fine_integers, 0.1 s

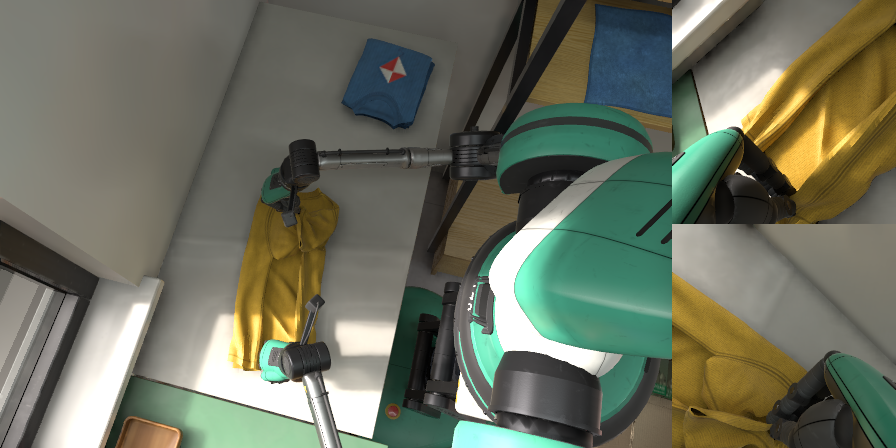R 436 -191 94, -33 -2 -94, 94 6 -34, 0, tips 14 43 124, 22 49 125, 4 51 126, -13 47 121, -28 49 110. L 356 106 48, -30 -1 -95, -95 -2 30, 0, tips 11 -42 125, 17 -54 126, 4 -55 126, -13 -47 122, -28 -49 109. Base. Camera 247 195 1199, 8 -32 -94, -97 -24 0
43629,-19099,9433,-19749,-21060,3657,0,1365,4279,12406,2178,4892,12525,364,5126,12578,-1262,4676,12149,-2796,4883,10950,35638,10604,4846,20804,-20264,-3082,0,1080,-4229,12485,1697,-5351,12625,410,-5519,12575,-1263,-4683,12154,-2799,-4916,10916,0,0,0

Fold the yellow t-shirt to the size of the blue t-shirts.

44658,-19180,7812,-19004,-21573,3891,0,2228,8601,9553,1787,2279,11076,522,3626,11774,-1260,4747,12144,-2788,4880,10950,36190,10746,4330,20742,-20017,-3360,0,1802,-7115,11185,1968,-3512,11883,482,-4646,12226,-1262,-4674,12153,-2790,-4941,10914,-9,-3,0
